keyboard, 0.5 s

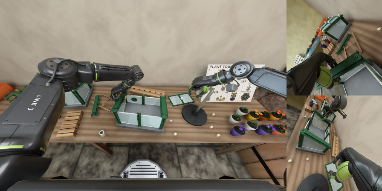R 296 416 370, -1 100 0, -85 -1 53, 15, tips 15 25 124, 15 67 126, 6 44 74, -10 40 66, -21 39 59. L -152 482 384, -7 97 -25, 99 3 -13, 37, tips 15 -19 124, 24 -71 126, 6 -71 125, -10 -43 56, -22 -42 51. Base. Head 0 49. Camera 650, 0 75 66, 100 0 0

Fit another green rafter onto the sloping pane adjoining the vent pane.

R> x1 L> d1 f7 s1 k1 e1 x15
